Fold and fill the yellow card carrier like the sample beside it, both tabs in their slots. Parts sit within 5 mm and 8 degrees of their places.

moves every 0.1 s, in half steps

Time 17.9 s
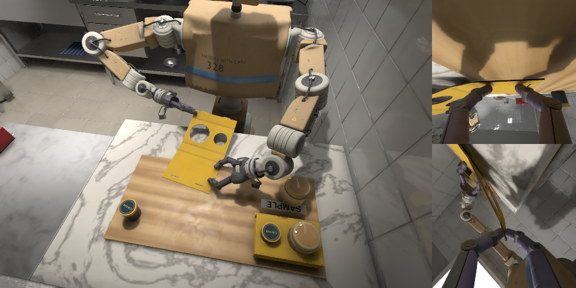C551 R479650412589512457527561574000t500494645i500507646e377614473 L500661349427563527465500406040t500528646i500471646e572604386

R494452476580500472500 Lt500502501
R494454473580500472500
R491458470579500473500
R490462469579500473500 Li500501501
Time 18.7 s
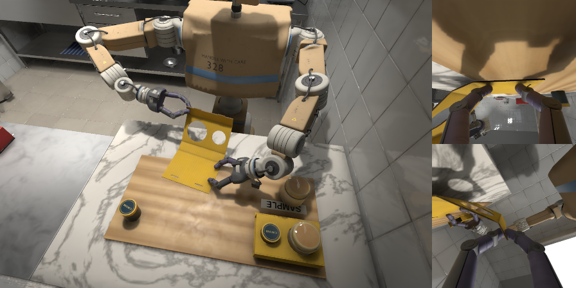C551 R474634398596515475529446579000t500494645i500508646e377607464 L500661349427563527465500406040t500528646i500472647e572604386

R489480461580500472500 Lt500502500
R489486461582502470500
R490492466582502470500 L503516503499498499500
R491496467582502470500 Li500501501
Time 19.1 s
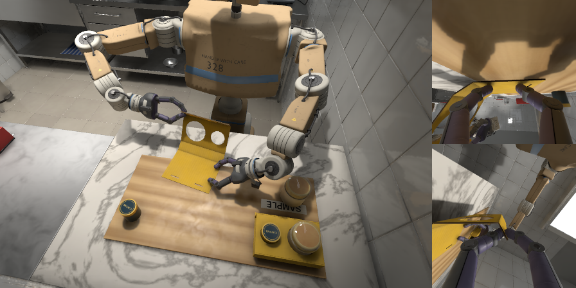C551 R471631390598507482513407534000t500493645i500507646e379609457 L500661349427563527465500406040t500529646i500472646e572604386

R492500471579504470500
R494504476579504470500 Lt500501501
R495508477580504472500
R495508477582504473500 Li500500501
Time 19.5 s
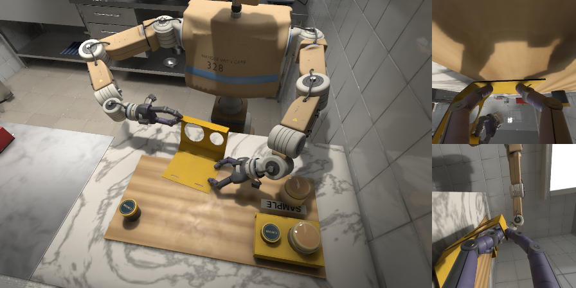C551 R469632384598496481491404475000t500494645i500507646e381616454 L500661349427563527465500406040t500529646i500472647e572604386

R495508477579506473500e506524497
R492508474582506473500e506520497
R489508461580508477500
R483508447574508486500i500465477
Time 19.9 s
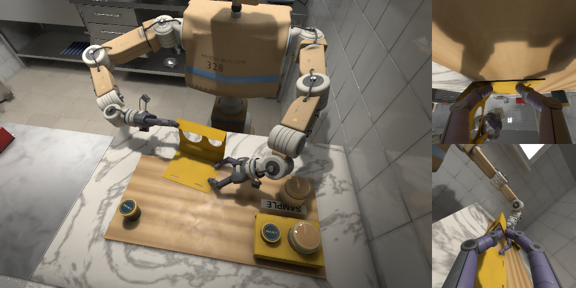C551 R467633379596490475475431432000t500494645i500507646e383620453 L500661349427563527465500406040t500529646i500472647e572604386

R479512437568510494500 Li500500501
R478520433562512499500
R480528434559510505500
R481538439559506508500 Lt500501500i500500501
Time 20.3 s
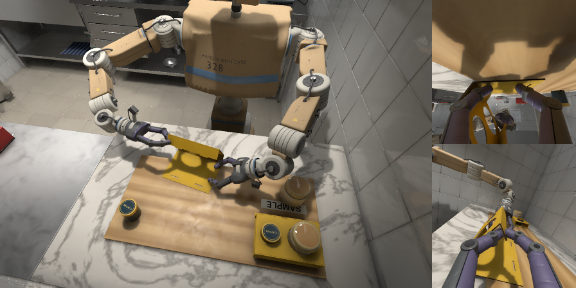C551 R461639363594503465467477408000t500494645i500507646e386620446 L500661349427563527465500406040t500529646i500472647e572604385

R483548444559504510500
R486554453558502512500
R490556463553500513500
R494552473548498513500
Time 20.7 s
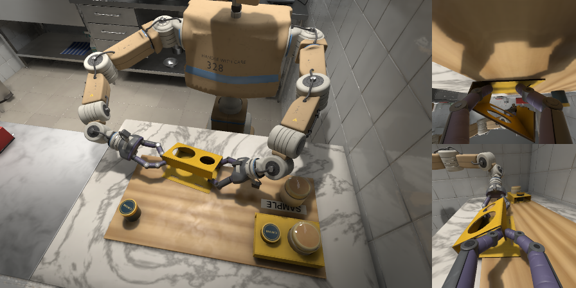C551 R457651353593523470467515407000t500494645i500507646e394617434 L500661349427563527465500406040t500529646i500472646e572604385

R498536486532498511500
R500520494520498509500e534492466 Li500499501
R503508500510498505500
Lt500501501
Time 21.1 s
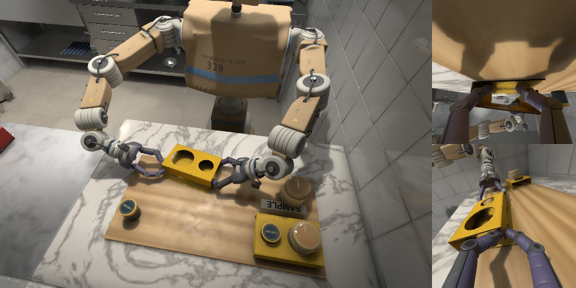C551 R456657351592532477467529410000t500494645i500507646e400615426 L500661349427563527465500406040t500529646i500472646e572604386

hold
hold
R503502500497500503500
R503506500496500504500 Li500500501
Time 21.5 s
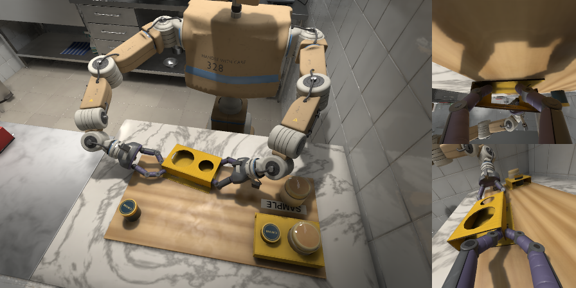C551 R456658350591533476467527410000t500494645i500507646e400615426 L500661349427563527466500406040t500528646i500472646e573604385

R503506500497500503500
R503504500497500503500
R503504500
hold
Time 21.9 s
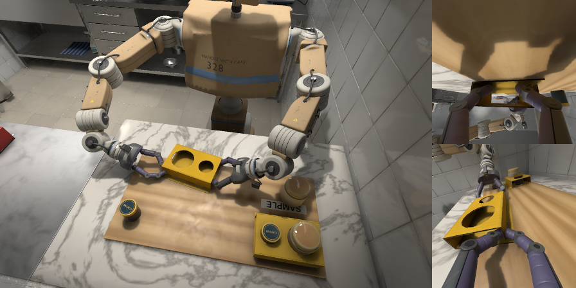C551 R456659350591533475466525409000t500494645i500507646e400616427 L500661349427563527466500406040t500528646i500472647e573604385

R503504500
R501504501
R503506503 Lt500502500
R503506503 L503514506
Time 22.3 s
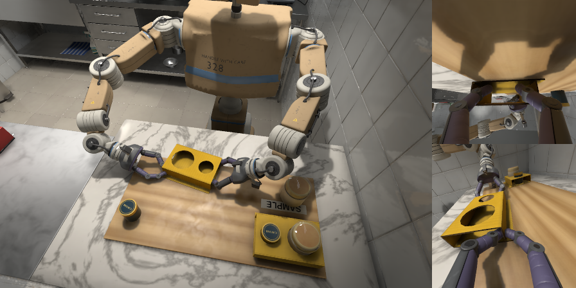C551 R456661350591533475466525409000t500494645i500507646e401616426 L500661349427563527465500406040t500528646i500472647e572604385

R503504503 L504508504
R503506503 L510498502
L527490494
L546480487
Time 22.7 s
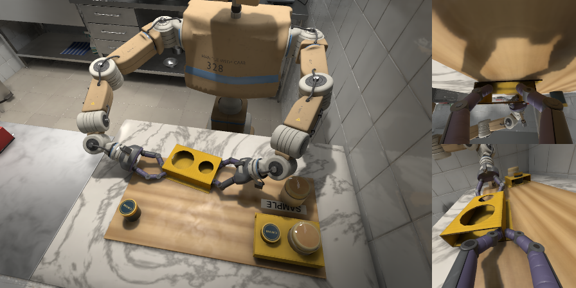C551 R456661350591533475467525409000t500493645i500507646e401617426 L503660347428564526466500406041t500530646i500472647e574603385

L551470488t500499500
L546468490i500500499
L528478495
hold
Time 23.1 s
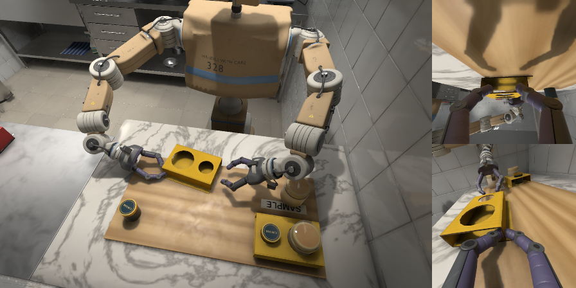C551 R456661350591533475466525409000t500493645i500507646e400617426 L510655345428564526466500406040t500529646i500472647e579599385

hold
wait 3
L503500506
hold
hold
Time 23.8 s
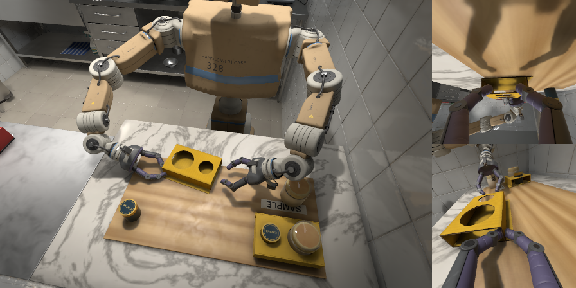C551 R456661350591533475466525409000t500493645i500507646e400617427 L510655345428564526466500406040t500529646i500472646e579599385

hold
R503502503t500511494i500481490 L503496506500494494500t500512500i500488500
R503500503t500499500i500499500 L503494506502488487500t500524500i500476500
Rt500498500i500502500 L507490504502476479500t500526500i500473500
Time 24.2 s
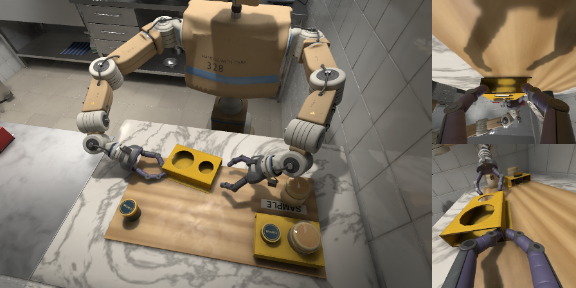C551 R456661350591533475466525409000t500492645i500507646e401617426 L510655345429567523470502405063t500541647i500461647e580598385

Rt500497500i500504500 L511488506501466472500
R504496504t500491500i500511500 L518484508498458466500
R500494506t500478500i500526500 L520482506497456467500
R484492509t500471501i500542499 L521480505494454470500i500499500
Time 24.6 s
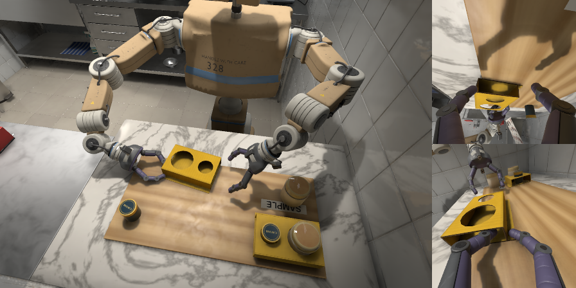C551 R455661350591533476466525409031t500475646i500522646e400616427 L514652344445583501504504400098t500557646i500443647e589595385

R468490516499500501500t500476500i500543496 L521480505491454470500
R454478521493500504500t500485500i500533496 L523480504491452473500e496458507
R448464521484500512500t500494500i500518497 L524480502489452477500e490448510
R463462513464500528500i500498502 L528478504487450480500e487446512
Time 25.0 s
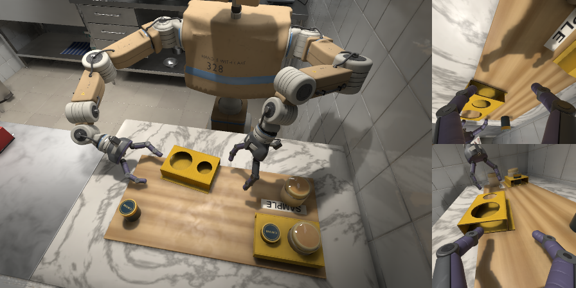C551 R445656354588537472465514408087t500455646i500559643e394612432 L519648344465591477539492408098t500558646i500443647e591587386

R484466501443498545500i500488504 L531476504486450483500e478444515
R495464489437496556500i500487503e473464533 L535474503486448485500e474446516
R498462480440496562500i500491502 L538476503486450488500e471450519
R499460473445494565500 L541476500485450492500e470452520
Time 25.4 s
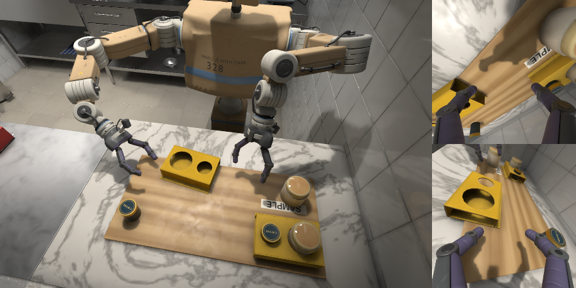C551 R443649350570554453474459413074t500455646i500546647e387604440 L527644343487590458568478431098t500558646i500443647e587575390

R501458466450490569500 L542474499482448495500e470452523
R503458462455488572500i500499500 L547474500482448498500e472454526
R504460458458488575500 L548472499480450502500e475456526
R504462458463486578500 L550472497481452506500e481460526
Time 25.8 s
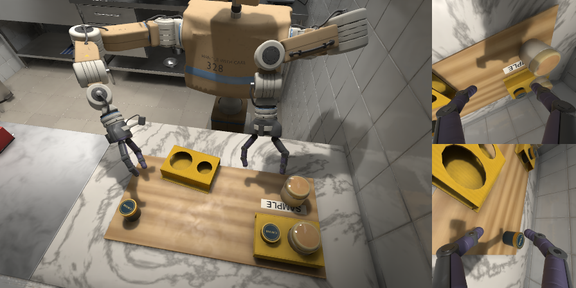C551 R442642340541567438514428432073t500455646i500544647e391592436 L537638342505583444589471464098t500558646i500443647e582564395

R506466456472486578500 L550474497481452509500e484464526
R507468455477484581500 L551476499481452512500e484468526
R506472456483482584500 L552476498478454515500e488472525
R504480461490482583500 L552480498480456516500e494480517
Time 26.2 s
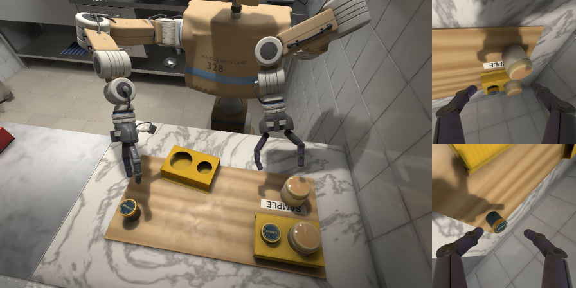C551 R442636330508572431563443448073t500455646i500544647e405579426 L549633341518575436597477501098t500558646i500443647e580556402

R507488463494482582500 L550484495480456519500e495486513
R505496468500480582500 L546492493479456522500e496494504
R504504475506482577500 L538498491482460522500e499506496
R503506483507488557500 L526502495487470518500
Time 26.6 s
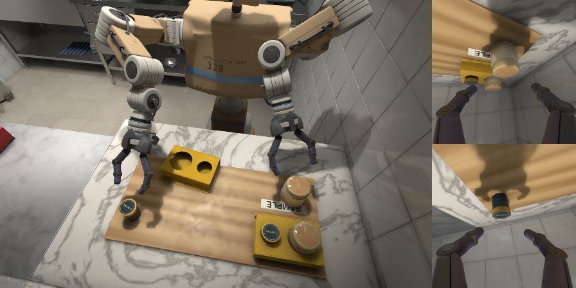C551 R442636323477568430591489460073t500455646i500544647e427573417 L558632339527570433594495533098t500558646i500443647e580554403

R503506494506492536500 L514504498493480512500
R501504501504496516500
R500502503501500504500 L500498503499498501500
hold
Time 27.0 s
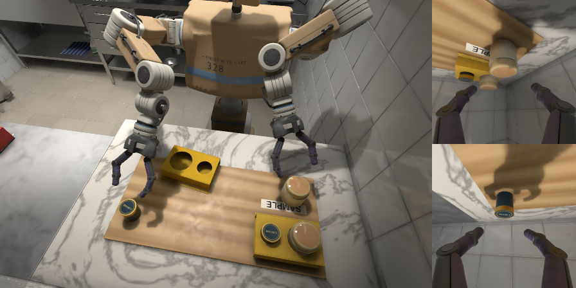C551 R441637323471567431592500462073t500455646i500544647e434573415 L559632338528569433592500539098t500558646i500443647e580555402

hold
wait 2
R498498504 L499498501
hold
L500496500
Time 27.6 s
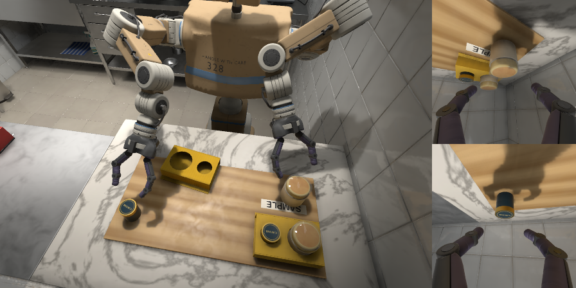C551 R441637323471567431592500462073t500455646i500544647e434573415 L559632338528569433592500539098t500558646i500443647e580556402

hold
hold
hold
R497510497t500504500i500495500
R495526489
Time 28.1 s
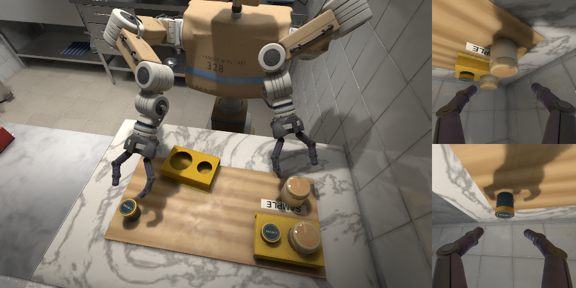C551 R441637323471567431592500462072t500455646i500544647e434574415 L559632338528569433592500539098t500558646i500443647e580556402

R494538481t500504500i500495500 L500498503
R492544477t500505500i500495500
R491544478t500505500i500495500
R491538481t500505500i500495500e506548483
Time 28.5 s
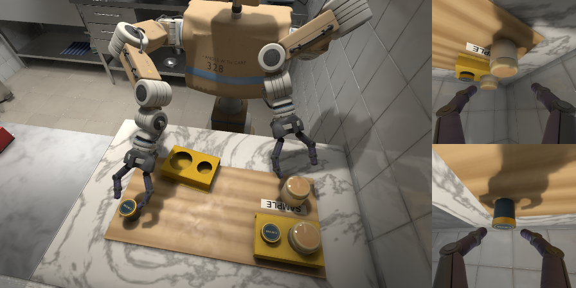C551 R439648317471567432592500461058t500462646i500537647e435582411 L559632338528569433592500539098t500558646i500443647e580556402

R495526489t500505500i500495500
R496516496500500500500t500505500i500495500
R497506500t500505500i500495500
Rt500505500i500495500
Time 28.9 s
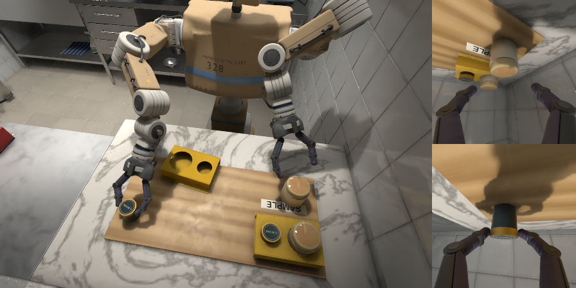C551 R438652315471567432592500461048t500468646i500532647e436587410 L559632338528569433592500539098t500558646i500443647e580555402

Rt500502499i500498499
Rt500505498i500493498
Rt500508498i500487497
Rt500509498i500486497
Rt500509498
R501494504
R504484504
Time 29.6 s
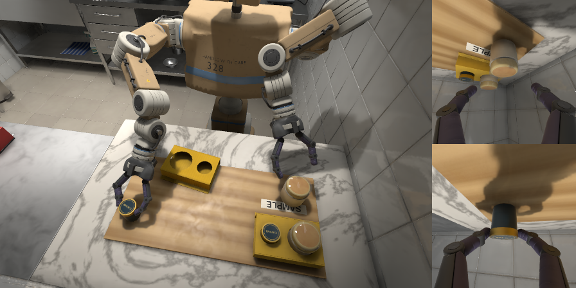C551 R438652315471567432592500462045t500469646i500530646e436587410 L559632338528569433592500539098t500558646i500443647e580555402

R508472509500496500500
R523458522500486500500
R540446537500476500500
R561446550500466500500
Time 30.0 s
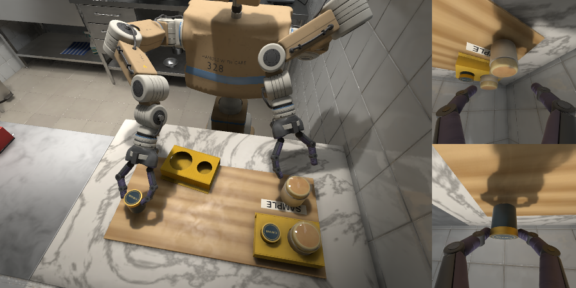C551 R445643320480567428597500474044t500469646i500530646e431580413 L559632338528569433592500539098t500558646i500443647e580555402

R574454559500458500500
R581464561500452500500e461462531
R584472564501450499500
R588476565501450499500
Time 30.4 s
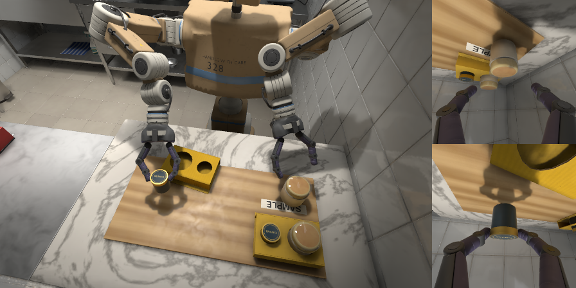C551 R463636333506567426600500509044t500469646i500530646e422571420 L559632338528569433592500539098t500558646i500443647e580555402

R588480565501452499500
R586486562500452500500
R587490561500450500500
R582496555501454499500e496502501
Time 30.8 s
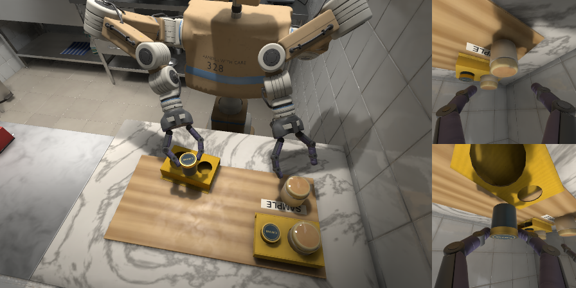C551 R482634346531567433590501543044t500469646i500530646e417569423 L559632338528569433592500539098t500558646i500443647e580555402

R572504548501462499500
R547510533500476500500
R526514519500486500500
R512508510
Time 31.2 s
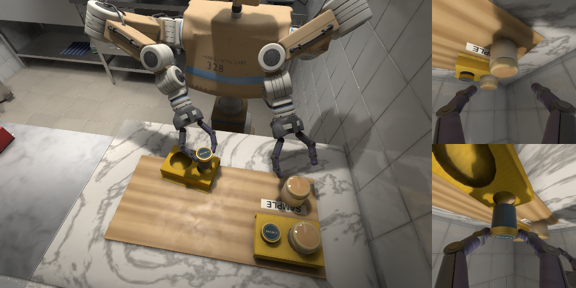C551 R492637352542567439582501557044t500469646i500530646e418570422 L559632338528569433592500539098t500558646i500443647e580556402

R504502504
hold
hold
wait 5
R497500500 L504512499t500495500i500505500
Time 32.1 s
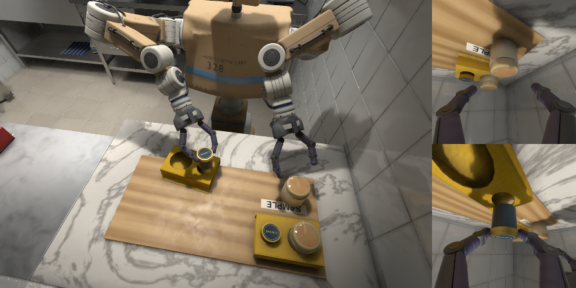C551 R492637352542567439582500557044t500469646i500530646e418571422 L559632338528569433592500539098t500558646i500443647e580555402

R494508500 L507526493
R494516500 L509538486i500505500
R497522503 L511546482t500498500i500505500
R500530503 L512546481i500505500
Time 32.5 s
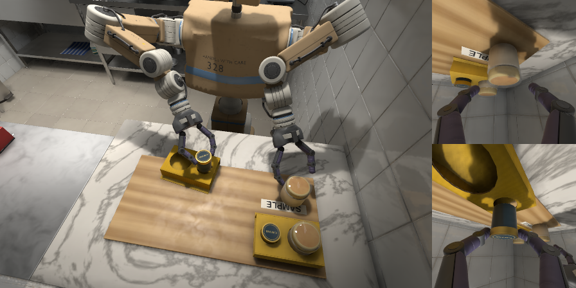C551 R490641352542567439582500557044t500469646i500530646e417573421 L560640335528569434592500539087t500553646i500449647e580561398

R501538501 L511540482t500498500i500505500
R501538504 L506528489t500497500i500505500
R500532503e502522490 L504516496t500496500i500505500
R500524503e503516492 L501504499i500505500
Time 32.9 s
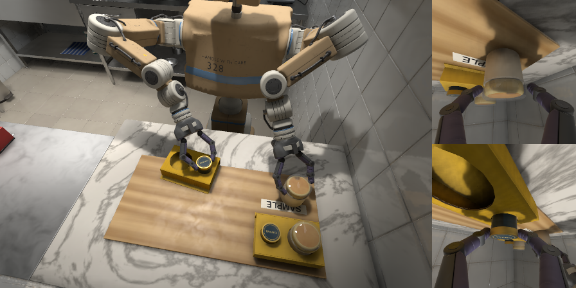C551 R490649351542567439582500557044t500469646i500530646e416578419 L562648331528569433592500539078t500549646i500455647e580566395

R501516504e500514494 L501500501t500497500i500505500
Re502508496 Lt500497500i500505500
R500500503 L500498503501498501500t500497500i500501500
Lt500499500i500502500
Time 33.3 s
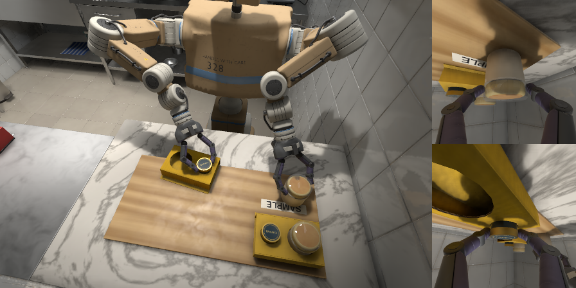C551 R491651352542567439582500557044t500469646i500530646e417580418 L562648331528569434592500539073t500547646i500458647e580566395

L500498503500500500500t500496500i500508500
Lt500493500i500514499
Lt500491499i500514498
Rt500507499i500490498 Lt500489499i500515498
R501498501t500502500i500497500
Rt500499500i500501500 L500494503
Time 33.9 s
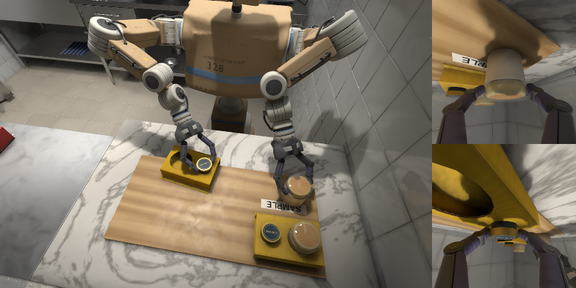C551 R491651352542567439582500557045t500469646i500530646e417580418 L562648331528569434592500539070t500546646i500460647e579566395

R501496501t500497500i500503500 L497484503
Rt500495500i500505500 L490472504499504501500
Rt500488500i500512500 L467456509499510501500e489474518
R500494503t500490500i500510500 L443444515500516500500
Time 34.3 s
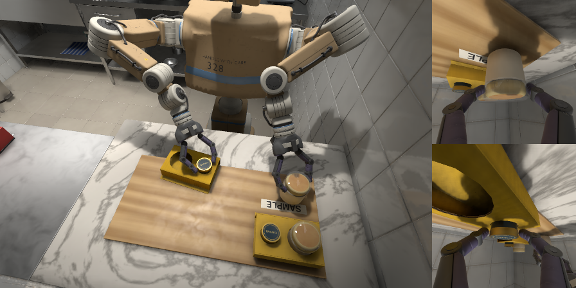C551 R491651351542567439582500557058t500462646i500536647e417580418 L558643332525569433593501536070t500546646i500460647e579563397

R496486507t500494500 L417438523499524499500
R494478511 L400438525499530499500
R491466517 L394444528500534500500
R488454522 L393450529500536500500e472480526
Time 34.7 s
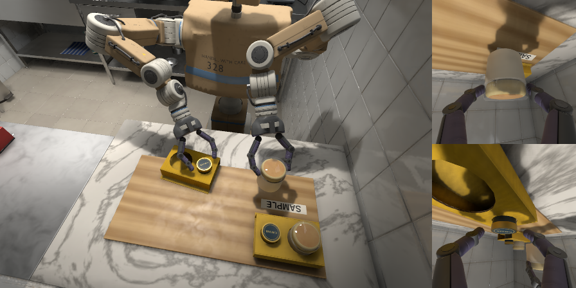C551 R489647353542567439582500557070t500456646i500543646e415577421 L537630337511569429599500515070t500546646i500460647e573556403

R485448525500498500500 L393454529500538500500e474482525
R484448526 L393456529500542500500e480488519
R475448535503496497500 L394462530500544500500e483492514
R465450541506494495500 L398468532500544503500e486496508
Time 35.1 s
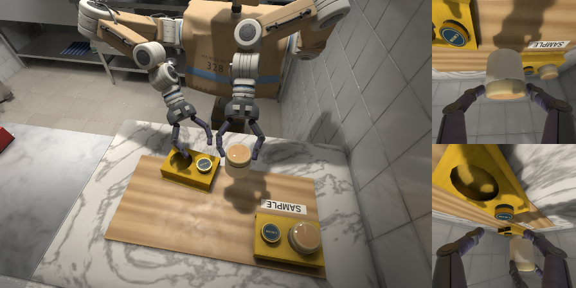C551 R485636359544567440582499558070t500456646i500543646e409571428 L513622343490569429599499485070t500546646i500460647e568553408

R456452547506492495500 L398472532500546503500e490500504
R454456551507494496500 L401476532499548501500e492506497
R453458552507494496500 L408484534500550500500e495510491
R453460552506494497500 L415496533501552501500e498516486
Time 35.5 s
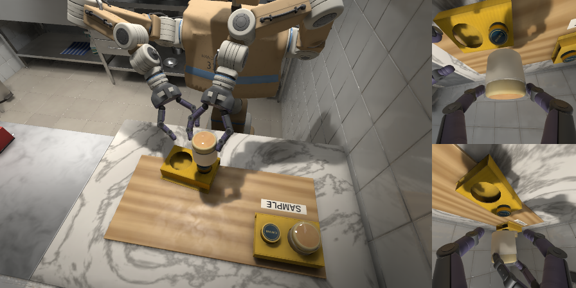C551 R474627370549568445579493561070t500456646i500543646e397569441 L490617350465569437587499451070t500546646i500460647e565553409

R452460551506494497500 L421510533500554503500
R453458549507494496500 L434524532499554501500
R455458548506494495500 L451546527499546501500
R457460545506494495500e470512558 L470562520501536501500
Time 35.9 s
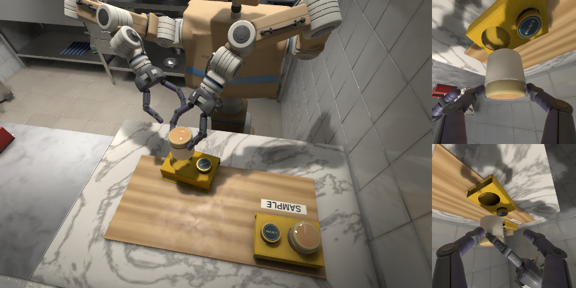C551 R464618381553568449576488564070t500456646i500543646e387571456 L474623357444569454563499422070t500546646i500460647e565559403

R469468534507496496500 L487556512501522501500
R482478522506498497500 L500538506
R494488511 L506518503
L504504502
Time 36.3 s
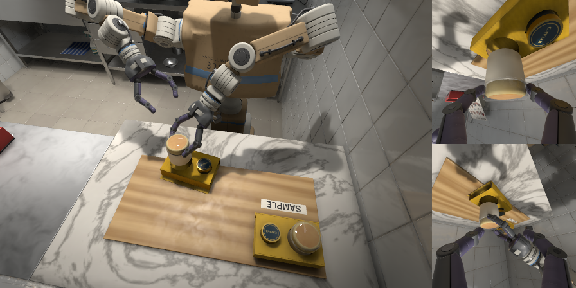C551 R459614386556568453574484565070t500456646i500543646e384573463 L472632358440569460555500416070t500546646i500460647e565564399

hold
hold
L503496503
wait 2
R504496502 L506496503
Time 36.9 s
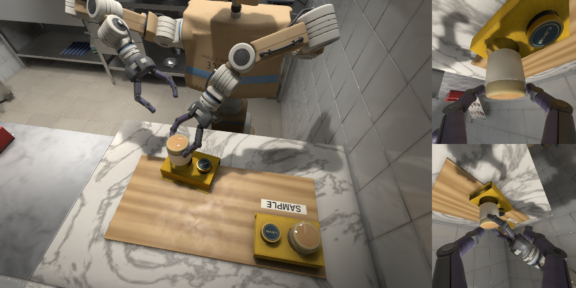C551 R459614386556568453574484565070t500456646i500543646e384573463 L472632358440569460555500417070t500546646i500460647e565564399

hold
hold
hold
L500502500
L497510497
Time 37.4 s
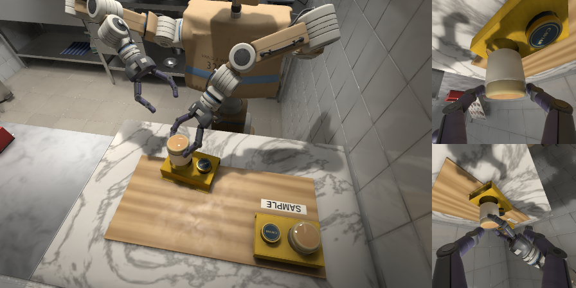C551 R459614386556568453574484565070t500456646i500543646e384572462 L472633358440569460555500417070t500546646i500460647e565564399

L497518497
L500524500
L503532503e489516494
L503538503
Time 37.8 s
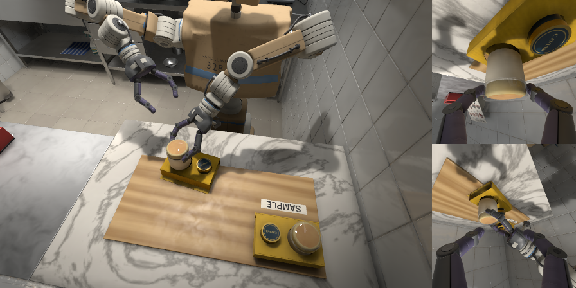C551 R459614386556568453574484565070t500456646i500543646e384572462 L471638357440569460555500417070t500546646i500460647e564567398

L503538503
L504540502
L501526501
L503514503
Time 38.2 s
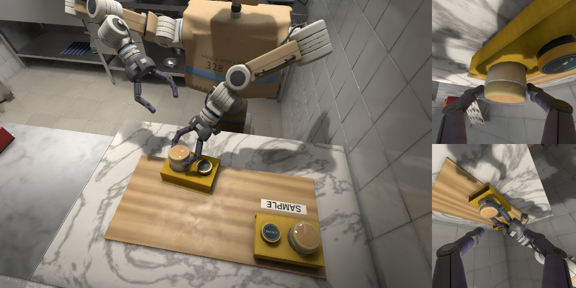C551 R459614386556568453574484565070t500456646i500543646e384572462 L471646357440569460555500417070t500545646i500459647e562572396

L504506504
hold
hold
hold
